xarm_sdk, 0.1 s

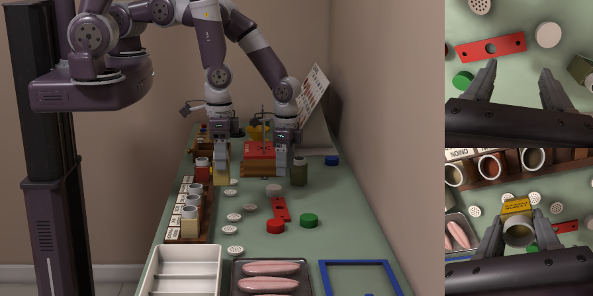R 352 -181 180, 0 -1 -100, 1 100 -1, 43. L 524 -28 106, -1 0 -100, 33 94 0, 64. Base. Camera 415 -1521 649, -4 95 -31, 100 3 -3
right.set_servo_cartesian([352.4, -181.5, 180.3, -179.5, -0.1, 179.2])
right.set_gripper_position(389)
left.set_servo_cartesian([524.4, -28.2, 106.1, -179.9, -0.8, 160.6])
left.set_gripper_position(579)
base.move(0.0, 0.0, 0.0)

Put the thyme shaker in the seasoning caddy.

right.set_servo_cartesian([324.5, -118.4, 177.5, -180.0, -0.5, 179.2])
right.set_gripper_position(300)
left.set_servo_cartesian([551.2, 21.9, 110.1, -179.9, -0.1, 157.1])
base.move(0.1, 0.1, 0.0)
